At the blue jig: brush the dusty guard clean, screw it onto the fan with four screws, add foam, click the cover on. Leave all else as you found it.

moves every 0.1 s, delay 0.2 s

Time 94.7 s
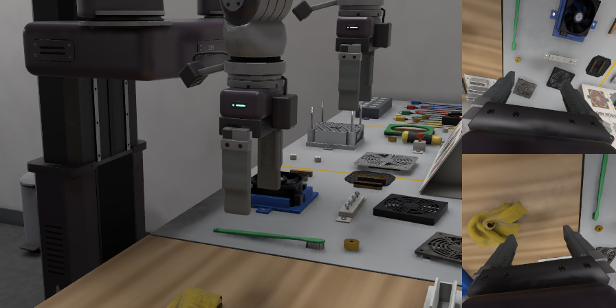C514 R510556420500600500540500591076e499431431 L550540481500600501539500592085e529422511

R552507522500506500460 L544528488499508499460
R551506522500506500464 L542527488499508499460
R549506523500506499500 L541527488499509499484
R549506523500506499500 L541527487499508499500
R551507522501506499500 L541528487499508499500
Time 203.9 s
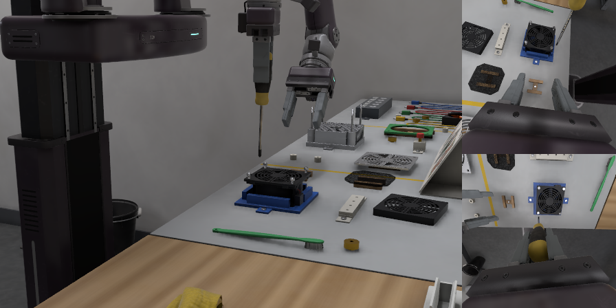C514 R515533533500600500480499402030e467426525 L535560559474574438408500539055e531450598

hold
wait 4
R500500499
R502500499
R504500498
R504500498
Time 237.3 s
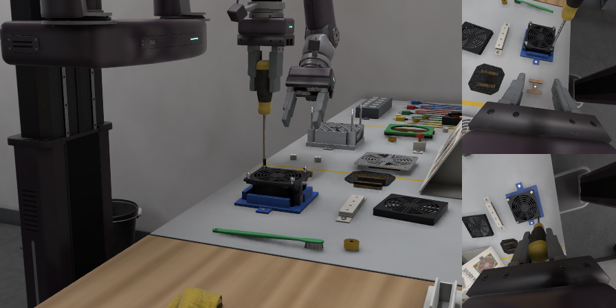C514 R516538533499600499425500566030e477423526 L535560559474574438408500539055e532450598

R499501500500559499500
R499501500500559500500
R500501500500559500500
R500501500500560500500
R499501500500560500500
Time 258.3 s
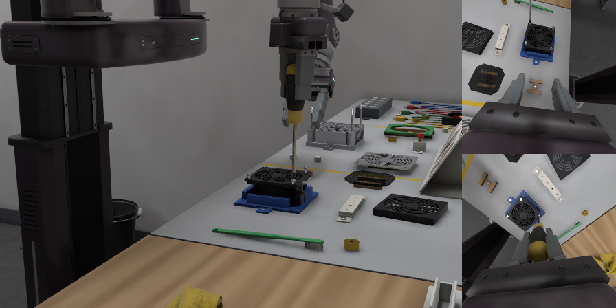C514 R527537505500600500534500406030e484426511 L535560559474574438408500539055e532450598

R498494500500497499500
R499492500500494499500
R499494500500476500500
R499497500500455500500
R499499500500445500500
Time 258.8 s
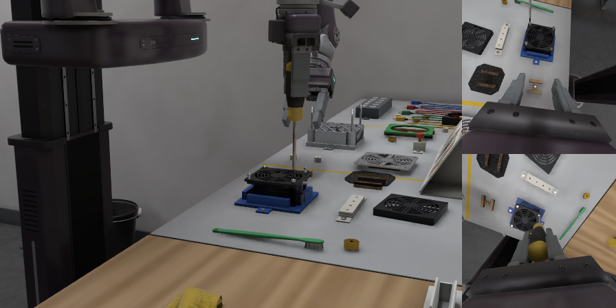C514 R527535505501600500526500404030e482424512 L535560559474574438408500539055e531449598

R499500500500443500500
R499500500500442500500
R499499500501442500500
R499499500501443500500
R499499500500443500500
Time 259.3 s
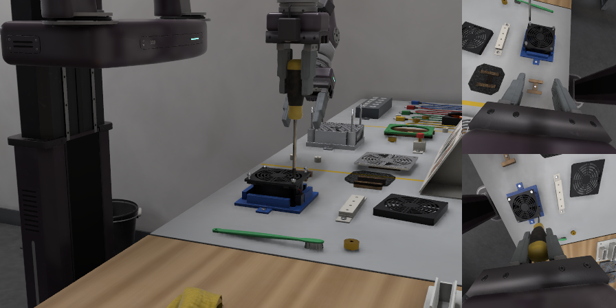C514 R528535505501600500593499462030e483425512 L535560559474574438408500539055e531450598

R498499500500442500500
R498499500500442500500
R499499500500443500500
R499499500500443500500
R499500500500442500500
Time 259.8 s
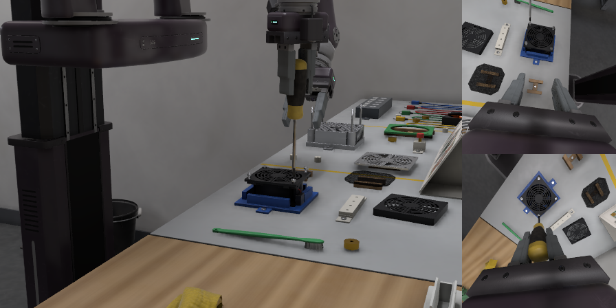C514 R527535505500600500571500571030e483425512 L535560559474574438408500539055e531450598

R498500500500442500500
R498499500500442500500
R499499500500443500500
R499499500500443500500
R499499500500442500500
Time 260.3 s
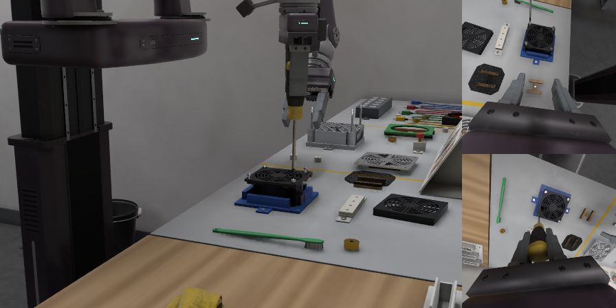C514 R527535505500600500472500596030e483425512 L535560559474574438408500539055e531450598

R499499500500442499500
R499499500500442499500
R498499500500442500500
R498500500500446500500
R499504500500466500500
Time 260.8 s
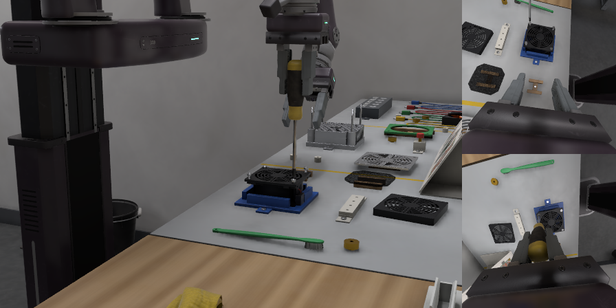C514 R527535505500600500402501521030e483425512 L535560559474574438408500539055e531450598

R499506499
R499504500500498500500
hold
R498501500
hold
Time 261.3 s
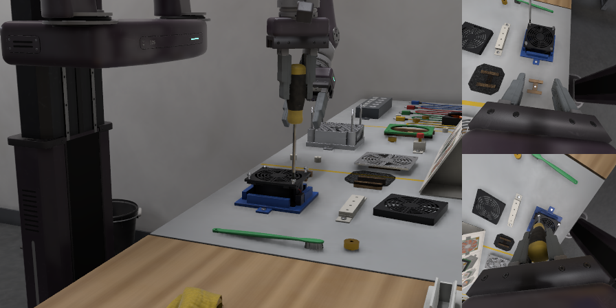C514 R527537505500600499402500480030e484426512 L535560559474574438408500539055e531450598

R499501500501504500500
R499501500500524500500
R499502500500547500500
R499502500500558500500
R498502500500559499500
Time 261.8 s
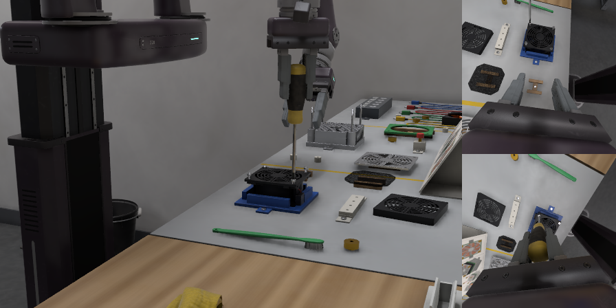C514 R527537505500600500400500503030e484426512 L535560559474574438408500539055e532450598

R498502500500559499500
R499502500500559500500
R499502500501559500500
R499502500500560500500
R499502500500560500500
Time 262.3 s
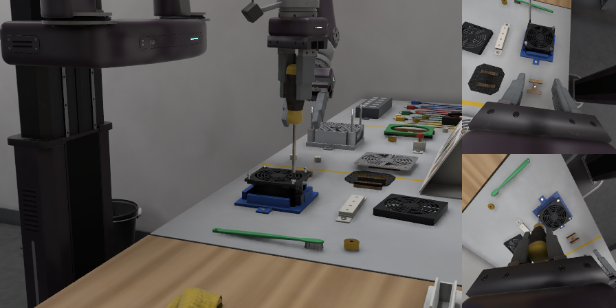C514 R528537505500600500456500590030e484426512 L535560559474574438408500539055e532450598

R499502500500560499500
R498502500500560499500
R499502500500559499500
R499502500500559499500
R499502500500560499500
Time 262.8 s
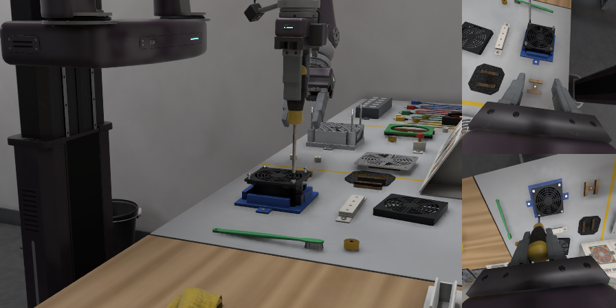C514 R527537505500600500559500581030e484426512 L535560559474574438408500539055e532450598

R499502500500560499500
R499502500500559499500
R499502500500559499500
R499502499500560499500
R499502499500560499500
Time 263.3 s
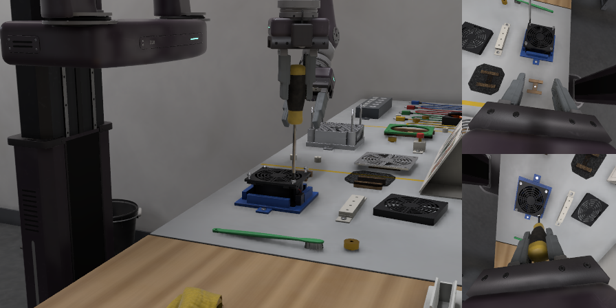C514 R528537505500600500599500486030e484426512 L535560559474574438408500539055e532450598

R499502500500560499500
R499502500500560499500
R499501500500555500500
R499500500500531500500
R499497500500507499500
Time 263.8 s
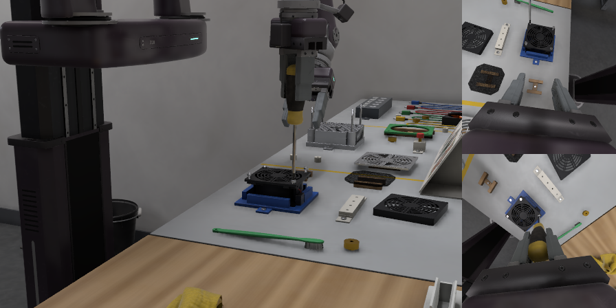C514 R527537505500600500533500406030e484426511 L535560559474574438408500539055e532450598

R498494500500498499500
R499492500500495500500
R498495500500476500500
R499498500500455500500
R499499500500445500500
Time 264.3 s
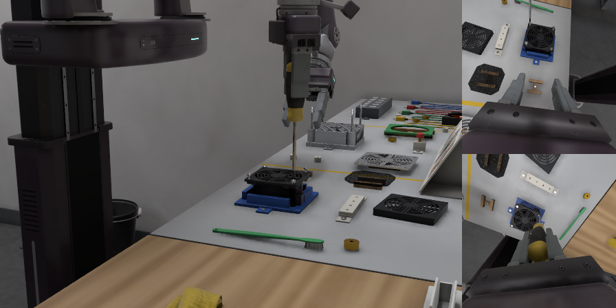C514 R527535505500600500526500403030e483425512 L535560559474574438408500539055e531449598

R500499500501443500500
R499499500501443500500
R499500500500442500500
R499500500500442499500
R499499500501443500500
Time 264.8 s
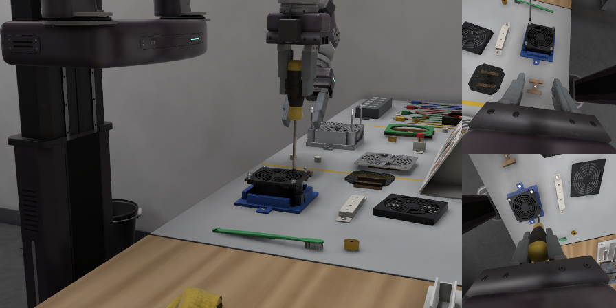C514 R528535505500600500596500472030e483425512 L535560559474574438408500539055e531450598

R498499500500443500500
R499499500500442500500
R499499500500442500500
R499499500500442500500
R498500500500442500500
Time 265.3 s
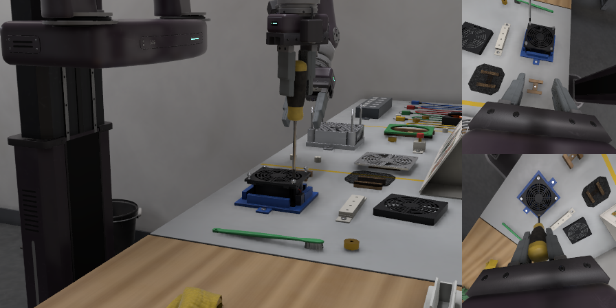C514 R528535505500600500571500571030e483425512 L535560559474574438408500539055e531450598

R498500500500443500500
R499499500500442500500
R499499500500442500500
R499499500501442500500
R498499500501443500500
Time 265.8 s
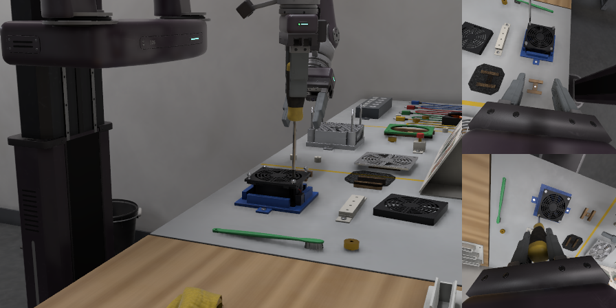C514 R528536505500600500471500596030e483425512 L535560559474574438408500539055e531450598

R499499500500443499500
R499500500500442499500
R499499500500442500500
R498500500500446500500
R499503500500466500500
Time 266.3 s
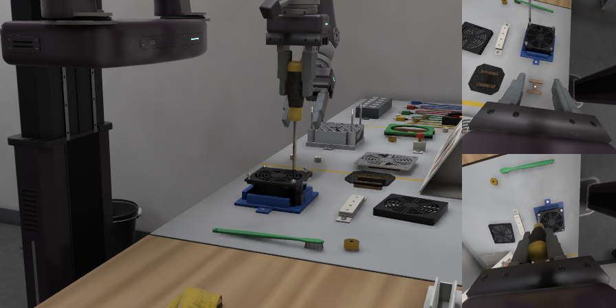C514 R527536505500600500402500521030e483425512 L535560559474574438408500539055e531450598

R499506500
R499505500
R498502500500500499500
hold
hold
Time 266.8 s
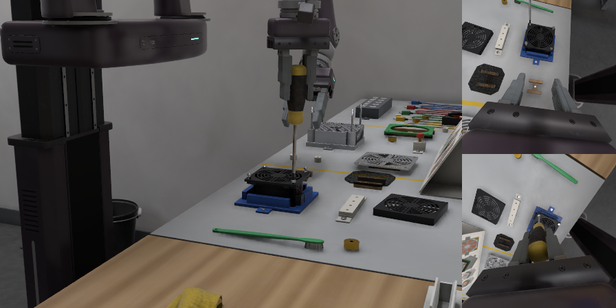C514 R528537505500600500402500480030e484426512 L535560559474574438408500539055e532450598

R499502499500525500500
R499502500500549500500
R499502500500558500500
R499502500500559500500
R498502500500560500500
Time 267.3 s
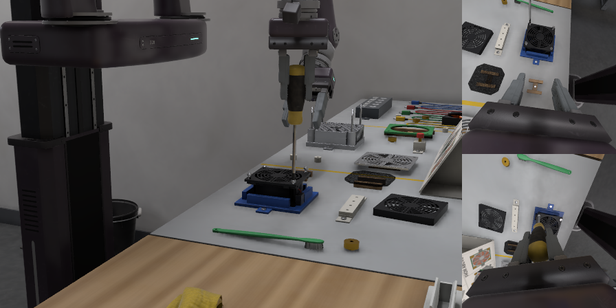C514 R528537505500600500403500525030e484426512 L535560559474574438408500539055e532450598

R498502500500560500500
R498502500500560500500
R499502500500560500500
R499502500500560500500
R498502500500559500500
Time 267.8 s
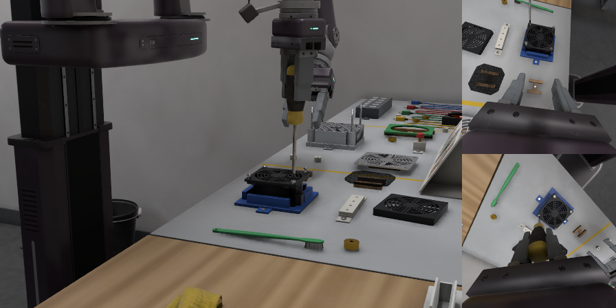C514 R528537505500600500477500597030e484426512 L535560559474574438408500539055e532450598

R498502500500559499500
R498502500500560499500
R499502500500560500500
R499502500500559500500
R499502500500559499500
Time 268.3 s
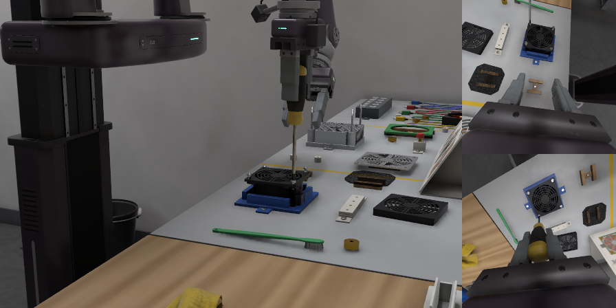C514 R528538505500600499575500566030e484426512 L535560559474574438408500539055e532450598

R498502500500560499500
R499502500500560499500
R499502500500560499500
R499502500500560499500
R499502499500560499500
